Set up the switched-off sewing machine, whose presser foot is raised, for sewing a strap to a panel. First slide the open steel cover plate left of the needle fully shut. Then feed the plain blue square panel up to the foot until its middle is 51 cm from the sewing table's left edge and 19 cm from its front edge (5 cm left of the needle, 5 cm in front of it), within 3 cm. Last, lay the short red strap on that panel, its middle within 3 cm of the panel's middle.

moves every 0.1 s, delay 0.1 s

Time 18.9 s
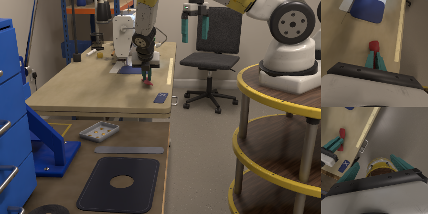C522 R535575630500600500575500566110e603459599 L484615624501580560600500498010e502497524

L501499500500500500505
L501498501
L500489504
L498479510500500500497
L493480525501500500500
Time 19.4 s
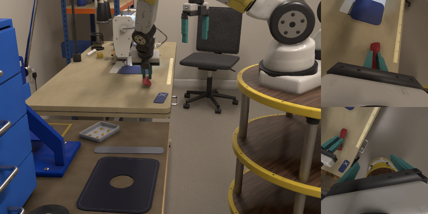C522 R535575630500600500575500566110e603459599 L484612625501580560600500498015e503496525

L488487539502501500500
L485495548
L484500550502500500500
L484502552503500501500
L482502551
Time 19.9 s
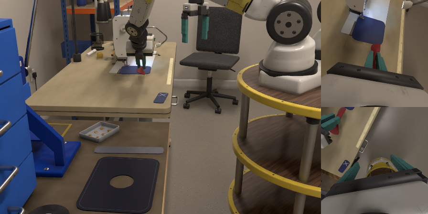C522 R535575630500600500575500566110e603459599 L476608649503578563600499497012e505500540

L483502550502501501500
L485502546503501500500
L488502536
L492501525
L496500512
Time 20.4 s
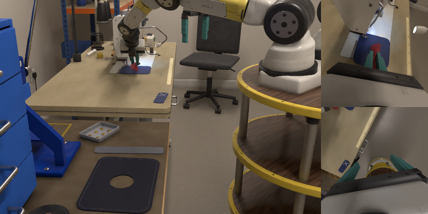C522 R535575630500600500575500566110e603459599 L468610673504576565600499495012e509519560

L499499503
L500498499501499501500
L501499499
hold
hold
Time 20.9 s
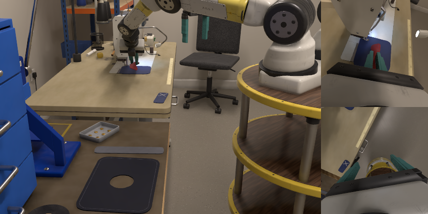C522 R535575630500600500575500566110e603459599 L467610675503576566600500496012e510522562

hold
hold
L500499499
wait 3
L502502506
L503507513
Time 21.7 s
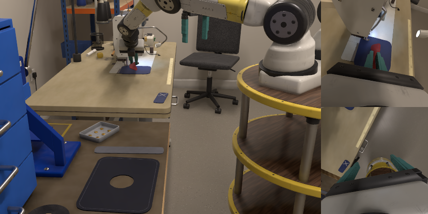C522 R535575630500600500575500566110e603459599 L467610675502575566600500496012e510522562

L504511516
L503511514
L502511509
L502510504
L502506501
